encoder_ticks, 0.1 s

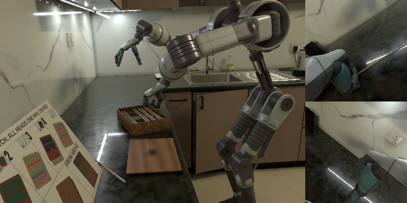R joints 74 65 -40 121 -124 82 -135, 676 -332 1066, 0 0 -100, 100 0 0, 119, tips 21 -14 152, 30 130 154, 6 130 154. L joints 105 22 -113 119 33 -83 112, 575 -75 814, 0 -1 -100, -100 -3 0, 0, tips 24 -49 133, 28 -67 135, 9 -55 88. Torso joints 469. Base. Camera 814 1361 1284, -16 -95 -28, -98 18 -4
2890,2792,1594,3424,638,2985,507,119,21,-14,152,30,130,154,6,130,154,3242,2295,764,3397,2422,1103,3322,0,24,-49,133,28,-67,135,9,-55,88,469,0,0,2048

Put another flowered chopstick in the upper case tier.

2890,2793,1594,3424,638,2985,507,119,21,-14,152,30,130,154,6,130,155,3249,2297,772,3405,2433,1096,3317,0,24,-52,132,28,-64,134,9,-55,84,469,0,0,2048
